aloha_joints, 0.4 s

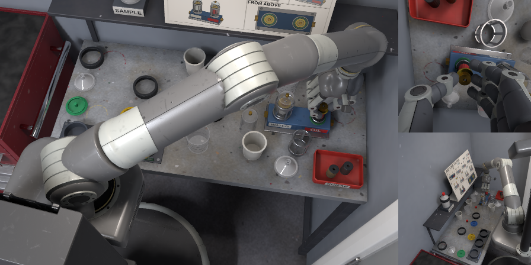R joints 60 57 19 67 -36 72 -162, 504 -517 126, -1 6 -100, -19 98 6, 21, tips 0 -23 177, 30 17 178, 0 22 179, -30 17 178. Torso joints 857. Base. Camera -183 -330 1199, 43 12 -90, 24 -97 -1
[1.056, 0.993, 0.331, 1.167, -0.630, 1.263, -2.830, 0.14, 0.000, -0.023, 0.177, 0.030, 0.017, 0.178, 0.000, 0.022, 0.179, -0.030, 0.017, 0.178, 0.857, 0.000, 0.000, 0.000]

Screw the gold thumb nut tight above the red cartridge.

[1.109, 1.017, 0.445, 1.164, -0.762, 1.295, -2.982, 0.03, 0.000, -0.007, 0.169, 0.030, 0.013, 0.175, 0.000, 0.014, 0.175, -0.030, 0.014, 0.175, 0.857, 0.000, 0.000, 0.000]
